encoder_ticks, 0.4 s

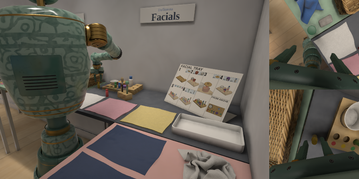R joints 70 32 -78 65 92 -90 75, 586 -259 74, 12 -4 -99, -24 -97 1, 39. L joints 96 25 -94 122 121 -104 130, 344 59 227, 0 0 -100, 0 -100 0, 110. Torso joints 375. Base. Camera -855 -193 448, 91 -26 -31, -27 -96 1
2845,2407,1163,2790,3094,1022,2900,39,3137,2334,975,3434,3425,861,3522,110,375,0,0,2048

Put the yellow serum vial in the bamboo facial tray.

2819,2406,1176,2771,3080,1066,2714,39,3137,2335,975,3434,3425,861,3521,110,375,0,0,2048
